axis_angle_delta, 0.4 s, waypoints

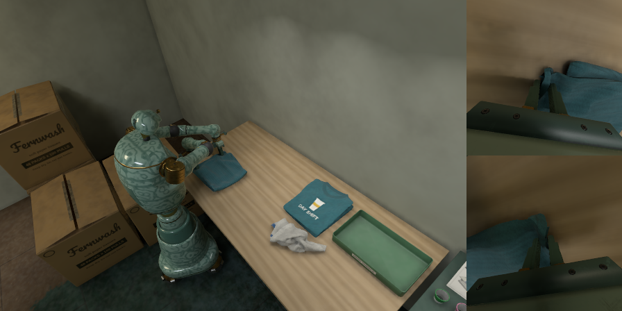R 346 112 15, -3 -16 -99, 17 97 -17, 17. L 555 79 16, -4 -19 -98, -17 -97 20, 19. Base. Camera -281 -1307 1428, 42 62 -67, 74 -66 -14

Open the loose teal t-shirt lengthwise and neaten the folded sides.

right position: 0.0 -0.3 0.0; rotation: -0.73 0.60 -0.33 0.1; gripper: 1.1
left position: 0.0 -0.3 0.0; gripper: 1.3
base: 0.0 0.0 0.0
